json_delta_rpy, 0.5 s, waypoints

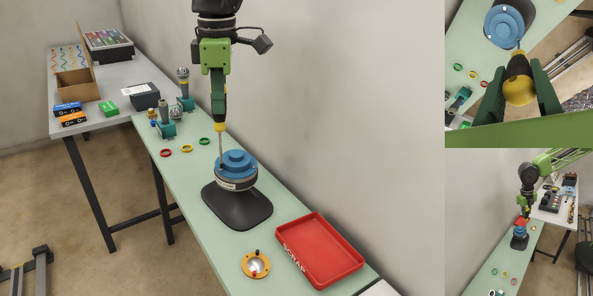R 956 -82 283, 0 0 -100, -94 -33 0, 33. Base. Camera 504 -286 530, 75 33 -57, 39 -92 -2

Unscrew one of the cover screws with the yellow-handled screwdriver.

{"arm": {"position": {"x": -0.4, "y": 1.2, "z": 2.6}, "rotation": {"roll": -0.1, "pitch": 0.0, "yaw": -42.0}, "grip": 0.00}}
